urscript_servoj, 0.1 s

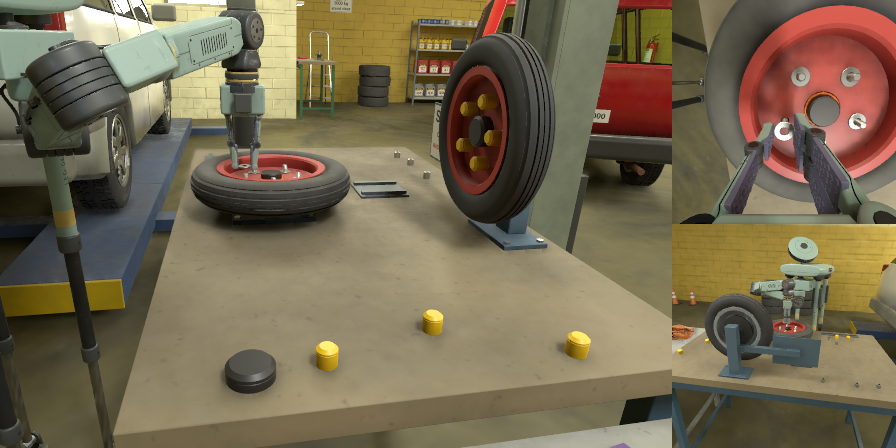R joints 52 105 -67 123 -64 100 -33, 573 81 118, 0 0 -100, 94 33 0, 24. Torso joints 618. Base. Camera 885 -872 357, -12 93 -35, 99 14 3
servoj([0.9162, 1.8378, -1.1608, 2.1534, -1.1129, 1.7496, -0.5702])
rq_move(203)
set_torso([0.618])
set_base([0.000, 0.000, 0.0000])

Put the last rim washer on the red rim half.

servoj([0.9176, 1.8308, -1.1725, 2.1640, -1.1265, 1.7410, -0.5670])
rq_move(215)
set_base([0.000, 0.000, -0.0001])
